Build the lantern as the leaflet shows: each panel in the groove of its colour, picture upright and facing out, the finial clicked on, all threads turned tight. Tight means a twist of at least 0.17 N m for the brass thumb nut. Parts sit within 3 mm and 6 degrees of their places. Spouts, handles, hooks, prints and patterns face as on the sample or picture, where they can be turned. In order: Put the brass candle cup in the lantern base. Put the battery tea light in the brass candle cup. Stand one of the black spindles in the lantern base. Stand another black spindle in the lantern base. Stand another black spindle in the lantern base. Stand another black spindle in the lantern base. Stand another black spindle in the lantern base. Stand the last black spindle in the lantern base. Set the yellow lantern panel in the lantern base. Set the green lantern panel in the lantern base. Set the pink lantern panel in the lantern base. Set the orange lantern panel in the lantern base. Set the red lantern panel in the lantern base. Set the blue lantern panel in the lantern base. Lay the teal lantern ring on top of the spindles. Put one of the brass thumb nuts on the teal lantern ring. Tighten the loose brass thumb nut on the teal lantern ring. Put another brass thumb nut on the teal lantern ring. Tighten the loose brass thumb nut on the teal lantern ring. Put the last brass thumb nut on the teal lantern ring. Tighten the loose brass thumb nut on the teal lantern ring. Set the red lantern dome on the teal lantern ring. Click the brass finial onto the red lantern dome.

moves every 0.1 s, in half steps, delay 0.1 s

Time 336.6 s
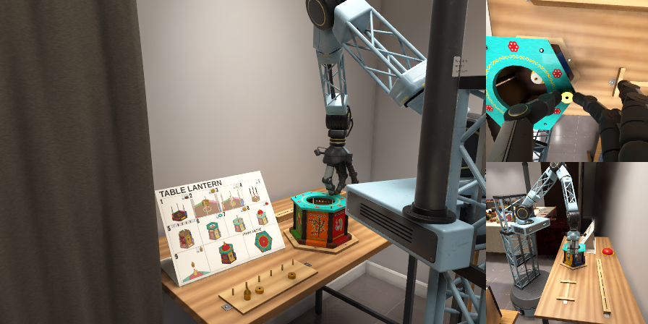C513 R588605574500600500583500556018t500478676i530599675m500520678r470600675e560450502

R500500498498602500500
R500500500500600500500
R500500498500600500500
R500500498500598500500e451540488
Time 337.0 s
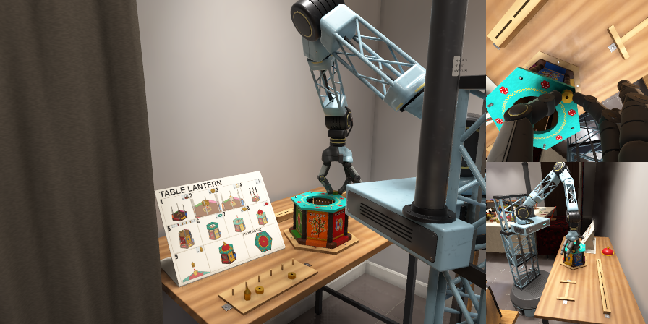C513 R588605574500600500599500488018t500478676i530599675m500520678r470600675e549457500

R498500500498598500500
R498500498498596500500
R500500498500590500500
R500500500500558500500e473524492
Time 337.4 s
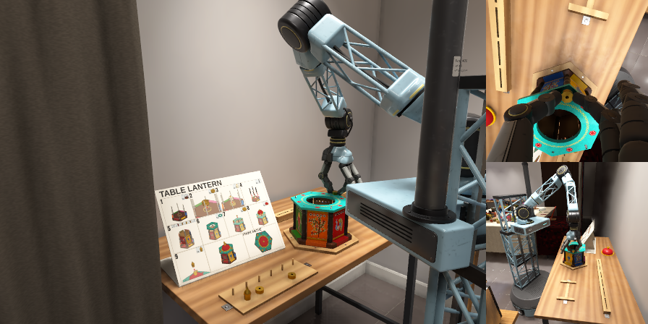C513 R588605574500600499570500428018t500478676i530599675m500520678r470600675e540464498

R500500500500524500500
hold
hold
hold
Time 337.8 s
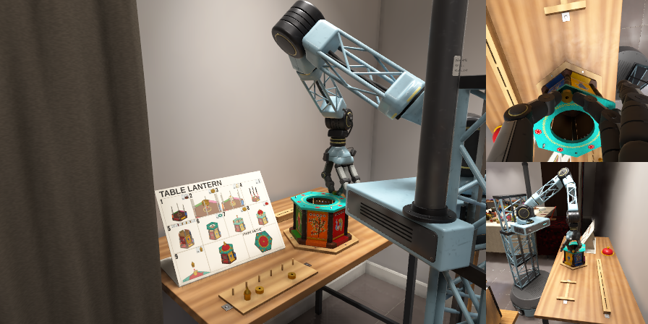C513 R588605574499600500548500412018t500478676i530599675m500520678r470600675e537468497

R498500500500502500500t500503499m500494498
R498500498500500500500t500499500m500499500
R500498498500470500500m500501500
R500496500500432500500t500499500
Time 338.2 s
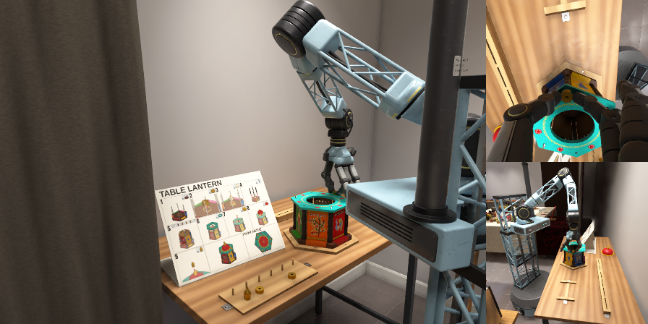C513 R588605574499600500549500413020t500477676i530599675m500520678r470600675e537468497

R500496500500408500500t500499500m500501500
R500498500500402500500m500501500e539464507
R500498500500400500500t500495500i500502499m500505500r500502499
R500500500500400500500i500513492m500505499r500513492
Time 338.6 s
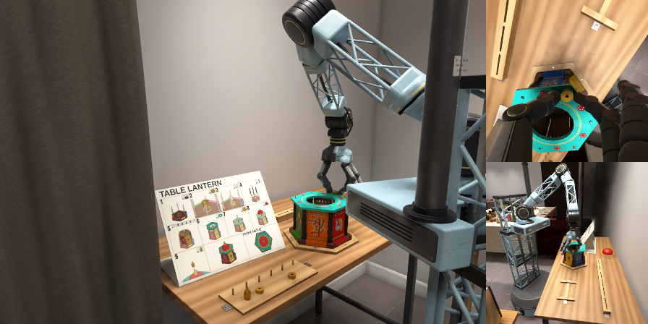C513 R588605574500600499591500458023t500476676i530599675m500522679r470600675e544461498

R502498500500400500500t500496500i500519488r500514491e545466510
R502500500500400500500i500518488m500501500r500513491
R498500500500398500500i500512491r500512491
R500500500500398500500i500508493r500512491
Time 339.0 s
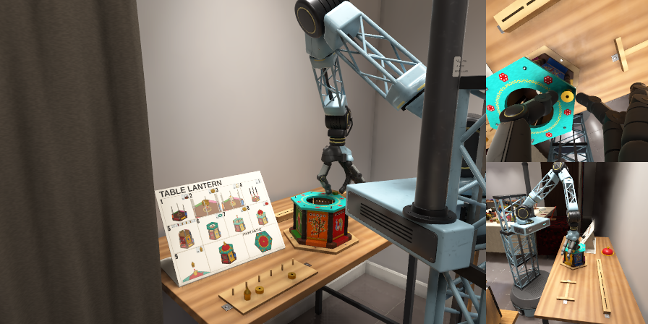C513 R588605574500600499596500527032t500472676i530618663m500527678r470613666e553454500

R502498500500396500500e551468511
R500498500500396500500i500505496
R500500500500394500500i500505496r500502498
R502498500500394500500e555474513
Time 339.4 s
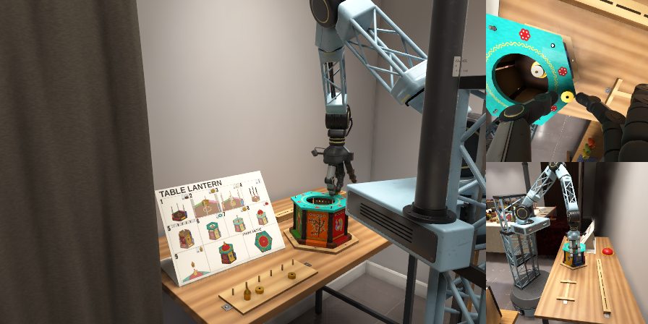C513 R588605574501600500554500584031t500471676i530622660m500526678r470622659e563448503

R502498498500392500500r500503497
R500498498500392502500
R500500500500392502500i500502498e555482515
R502500500500390500500
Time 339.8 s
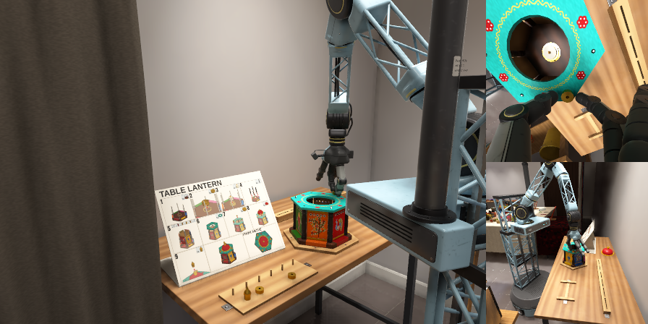C513 R588605574500600500482500598031t500471676i530623659m500526678r470622659e575443506

R500500500500388500500r500504496
R500500500500386500500
R502500502500386500500
R500500500500386500500e551492513
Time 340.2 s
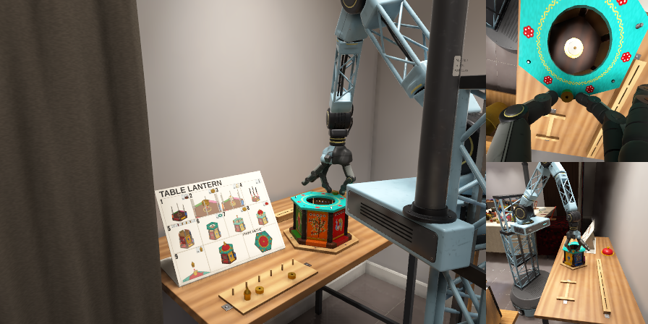C513 R588605574500600500417500556031t500471676i530623659m500526678r470622659e586440509

R500498500500386500500
R502498500500384500500
R502500500500384500500
R500500500500382500500e553498515
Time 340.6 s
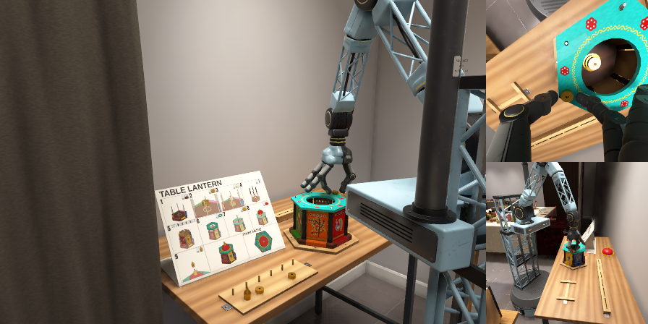C513 R588605574500600501402500479031t500471676i530623659m500526678r470622659e596438512

R500500500500382500500
R500500500500382500500
R502500500498382500500t500504500i500502498m500496500r500503498e552502517
R500502500498382500500t500507500m500494500
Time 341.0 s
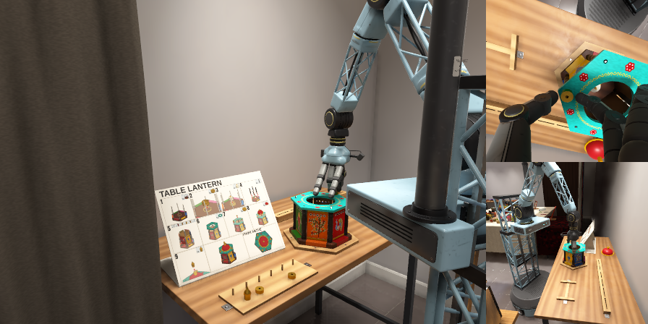C513 R588605574500600501449500414031t500471676i530623659m500526678r470622659e607438515

R500504500500400502500
R500504500500440502500t500505500m500494500
R500500500500496500500t500501500m500498500
R498500498500554500500t500503499i500502498m500494498r500499501e469496492
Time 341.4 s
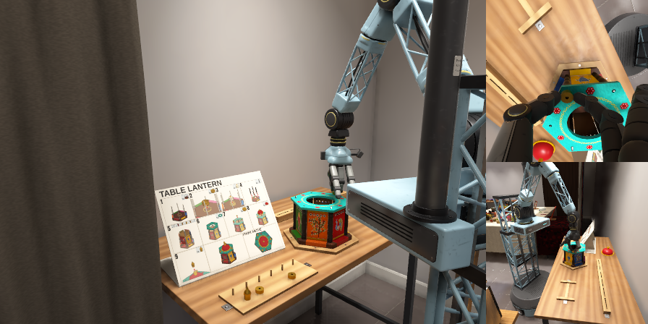C513 R588605574500600500504500400021t500477676i530622660m500522679r470624657e616439518

R498500498500594500500t500506498i500499501m500489496r500493506
R500500500500610500500t500508497i500494505m500487495
R502500500500612500500i500492507m500489496r500492506
R500500500500612500500t500509497i500491507m500488496r500492506
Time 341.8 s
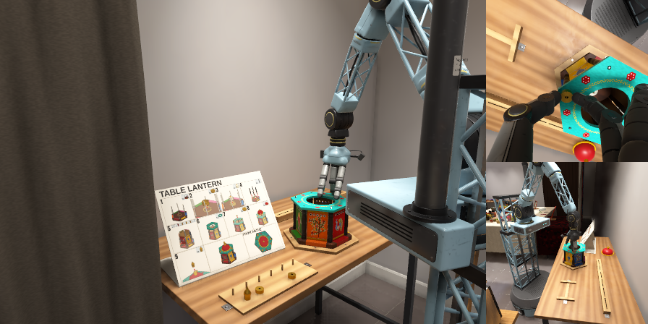C513 R588605574500600500445500417018t500478676i530619662m500519678r470619662e609438516

R500500500500610500500i500492506r500492506e446502483
R500500500500610500500r500492505
R500500498500610500500i500497502r500492505
R500500498500610500500r500492505
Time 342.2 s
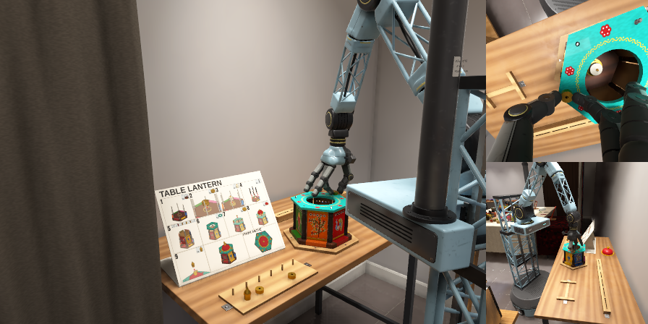C513 R588605574499600501402500479018t500478676i530610669m500519678r470609668e599438513

R500500500500610500500r500492505
R500500500498610500500i500499500r500492505e441508486
R500500498498610500500i500499501r500493504
R500500498500610500500i500497501
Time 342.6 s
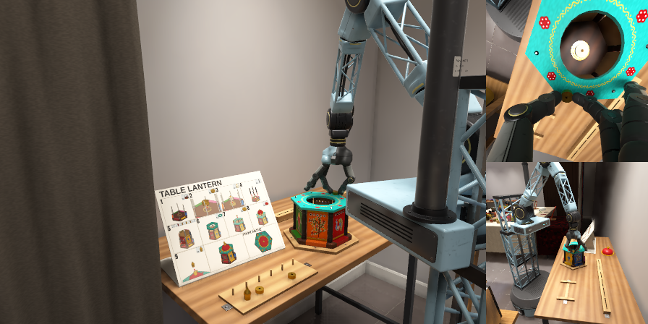C513 R588605574500600500415500553018t500478676i530607670m500520678r470600674e589440510

R500500498500610500500i500496502
R500500500500610500500
R500500500500610500500i500495503r500499500e438520484
R498500500500610500500i500495503
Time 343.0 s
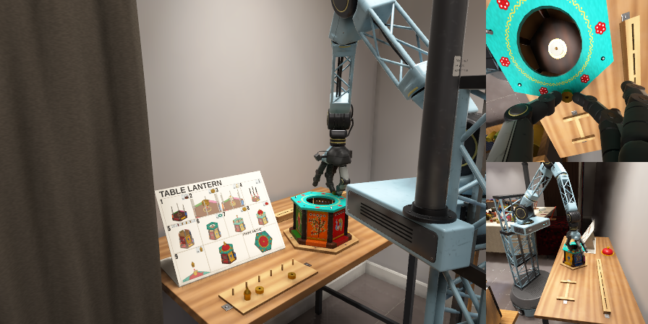C513 R588605574500600500476500597018t500479676i530604672m500520678r470597676e579442507

R498500498500608500500
R500500500498606500500r500498501
R500500500498604500500
R498500500500604500500e439530486
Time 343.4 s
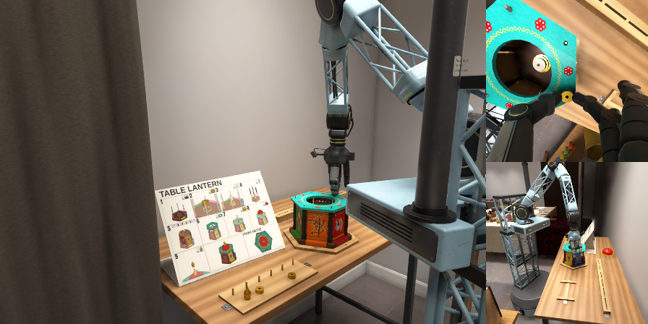C513 R588605574500600500549500587017t500479676i530599675m500520678r470596676e567446504

R500500498500606498500
R500500498500606500500
R500500500500596500500
R500500500500560500500
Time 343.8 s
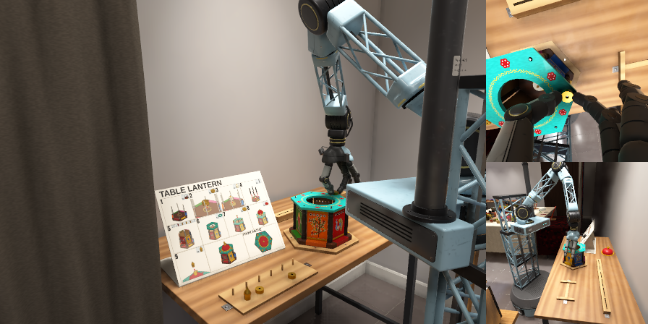C513 R588605574500600500595500532017t500479676i530599675m500520678r470595677e555452502

hold
hold
Rt500506498
R500500500500496500500t500503499m500494498
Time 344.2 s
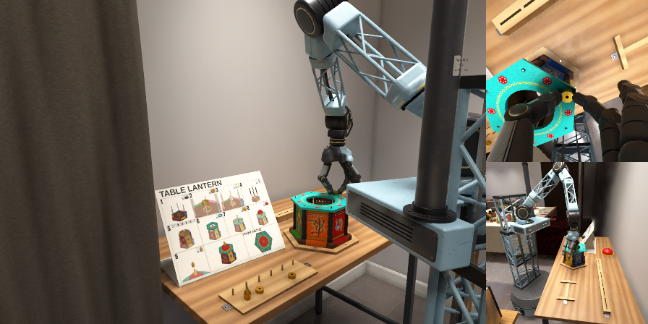C513 R588605574500600500599500514017t500479676i530599675m500520678r470595677e552454501

R500500500500488500500t500500499m500500501
R500498498500456500500t500499500m500501500e518488502
R500496498500420500500
R500496500500398500500t500499500m500501499
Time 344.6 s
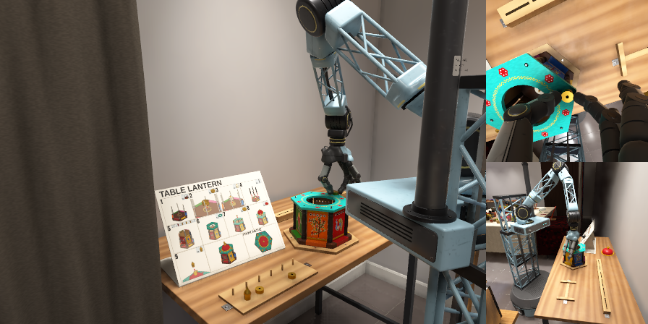C513 R588605574500600500594500534021t500478676i530599675m500522679r470595677e554453501

R502498502500394500500t500498500m500501499
R500500500500394500500t500494500i500503498m500504499r500504498e553474513
R500500500500392500500i500514491r500517491
R500498500500392500500i500515490m500503500r500519489
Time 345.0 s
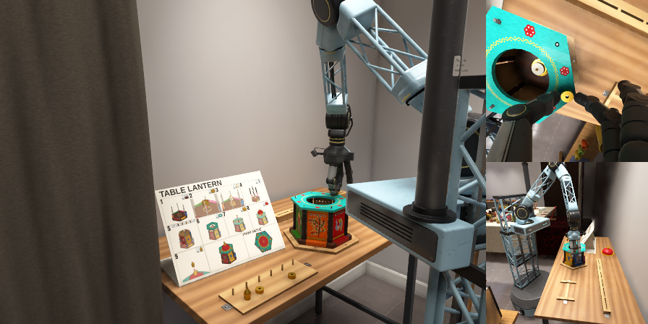C513 R588605574501600500547500588026t500475676i530600674m500524678r470596676e564447503

R502498500500392500500i500516489r500516490
R502500500500390500500i500514490r500513491e553480515
R500500500500390500500i500511492r500512491
R500500500500390500500r500509492
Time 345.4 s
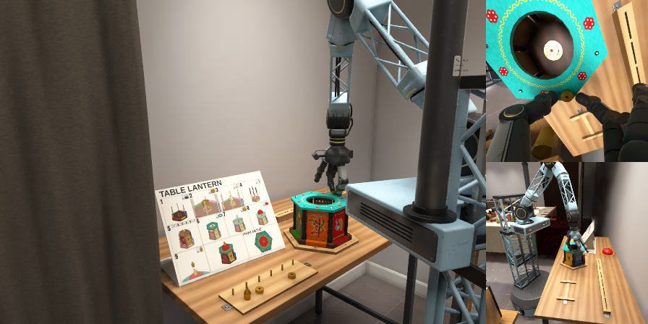C513 R588605574501600501473500596031t500472676i530620661m500526678r470617663e575443506

R502500500500388500500
R502498500500386500500i500501499r500503497
R500498500500386500500i500502498r500503497e553490513
R500500500500386500500r500503497
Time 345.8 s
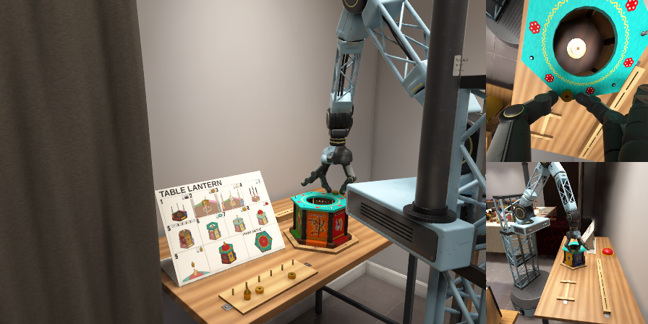C513 R588605574500600501412500548031t500472676i530623659m500526678r470620661e587440509

R500500498500386500500r500503497
R502500500500386500500i500503497r500503497
R502500500498386500500r500503497e549498514
R500500500498384500500r500506495
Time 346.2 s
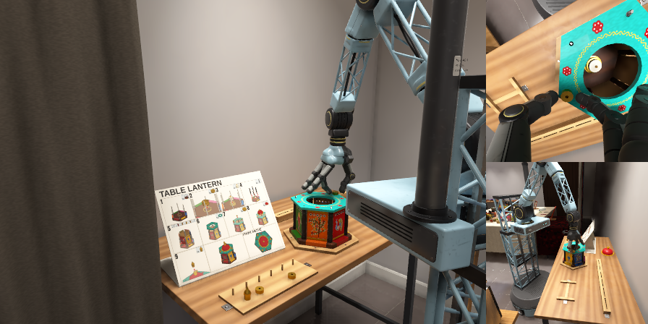C513 R588605574500600501404500471031t500472676i530622659m500526678r470618663e597438512

R498500500500384500500
R500500500500386500500
R502502500500386500500e551502515
R500504500500402502500
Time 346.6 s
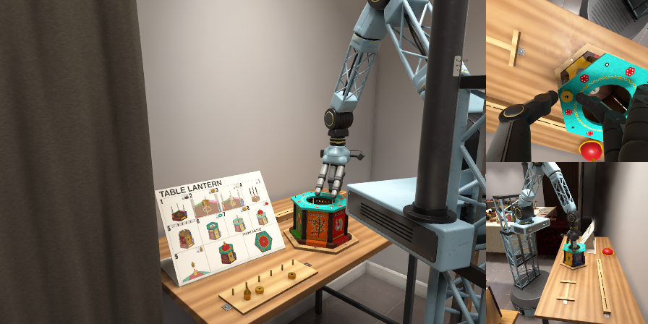C513 R588605574500600500455500411031t500472676i530622659m500526678r470624658e607438515

R500502500500444502500
R500500500500482500500
hold
hold
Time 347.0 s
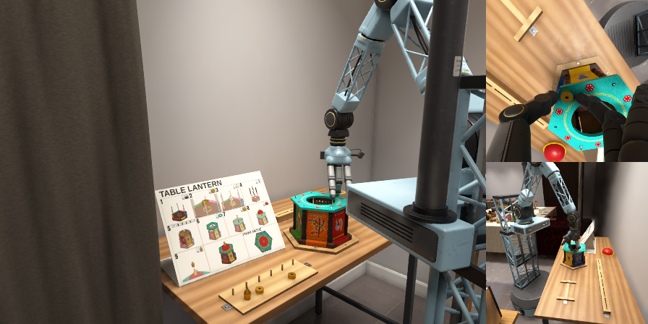C513 R588605574500600500489500401031t500472676i530622659m500526678r470624657e613439517

hold
hold
hold
R502504500494498501500
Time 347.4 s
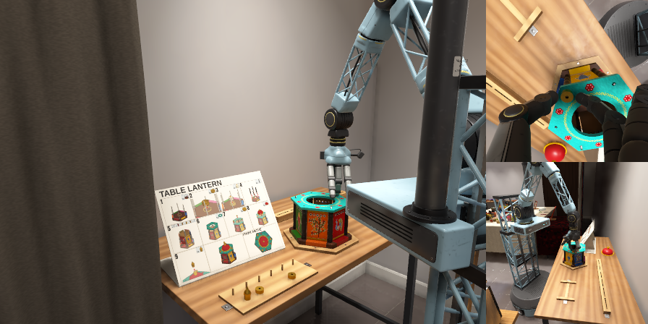C513 R588605574500600500489500401031t500472676i530622659m500526678r470624657e613439517

R502506500488498502500t500501500i500502498m500498500
R502506502490498503500t500505500m500495500
R500502500496496501500t500508500m500491500
R500500500500494500500t500501500m500498500
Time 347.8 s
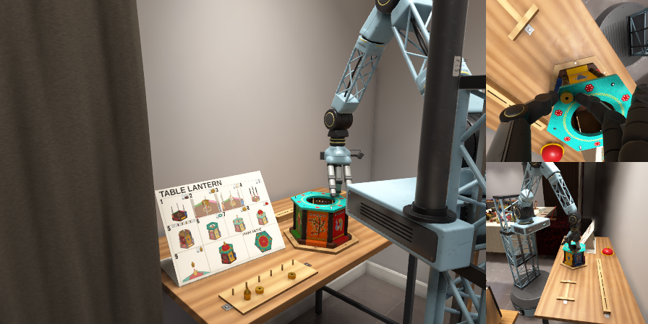C513 R588606574499600494490494401027t500474676i530621660m500524678r470624657e616440520

R500500500500494500500t500505498i500502498m500491497r500499501
R500502500500496500500t500512495i500499501m500481492r500496504
R500500498500496500500t500520492i500495504m500470486r500492507
R500500500500498500500t500520492i500493506m500471486r500491507
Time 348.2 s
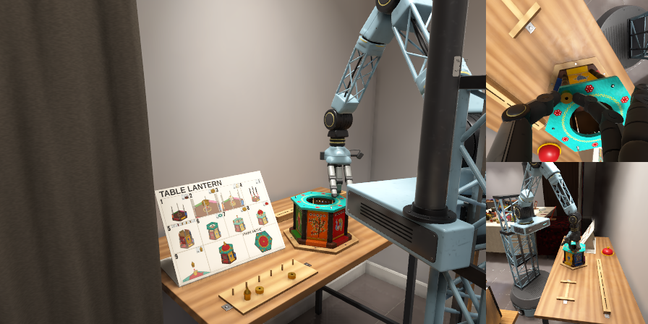C513 R588606574499600494494494400019t500477675i530620661m500519677r470622659e616441520

R500500500500502500500t500521492i500492506m500471486r500492506
R500498500i500492506m500471486r500492506
Ri500493505r500492505
Rr500492505
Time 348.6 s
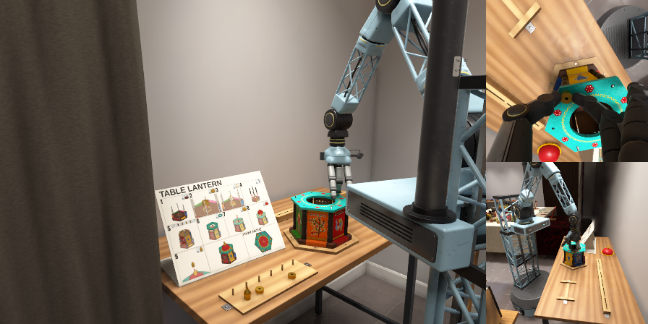C513 R588606574499600494493494400017t500478675i530611668m500519677r470612667e616441520

hold
Rr500493504
Rr500493504
hold
Rr500496502
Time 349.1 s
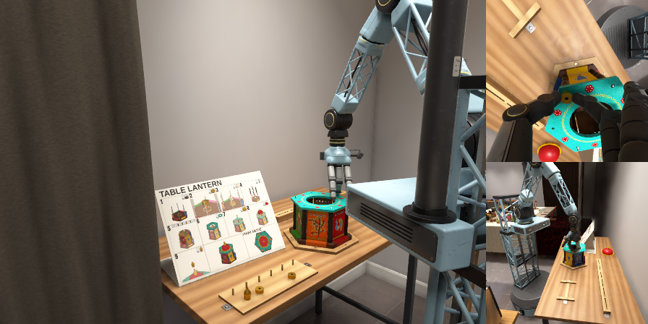C513 R588606574499600494493494400017t500478675i530608670m500519677r470602673e616441520

hold
Rr500497501
hold
Rr500497501
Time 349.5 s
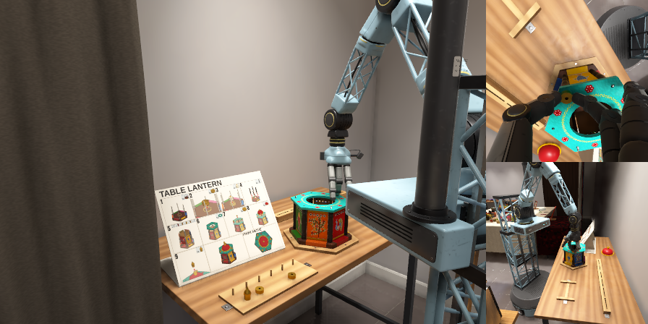C513 R588606574499600494493494400017t500478675i530608670m500519677r470597675e616441520

hold
hold
R500498500500518500500
R500498498500534500500
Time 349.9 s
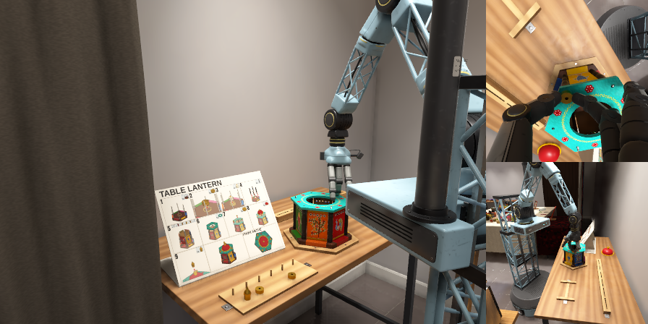C513 R588606574499600494493494400017t500478675i530608670m500519677r470595676e616441520

R500498498500540500500e483496492
R500498500500540500500
R500498500500538500500
R500498500500538500500
